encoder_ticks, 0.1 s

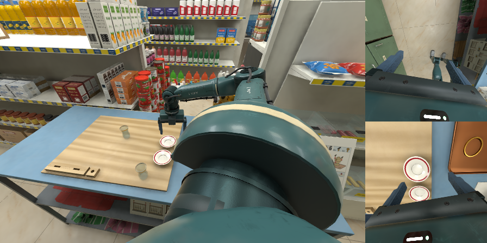R joints 59 90 -78 96 -92 71 67, 354 -526 911, 0 0 -100, -87 -49 0, 107. L joints -35 126 35 95 118 -83 24, 452 369 1133, 0 0 -100, 0 -100 0, 110. Torso joints 448. Base. Head -63 38. Camera 69 -77 1389, 36 -70 -62, -89 -46 0
2720,3069,1161,3139,1002,2858,2809,107,1651,3476,2448,3128,3392,1105,2321,110,448,0,0,2048,1332,2480

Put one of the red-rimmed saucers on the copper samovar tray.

2698,3000,1150,3075,983,2827,2677,107,1651,3475,2448,3129,3391,1105,2321,110,448,0,0,2048,1334,2480
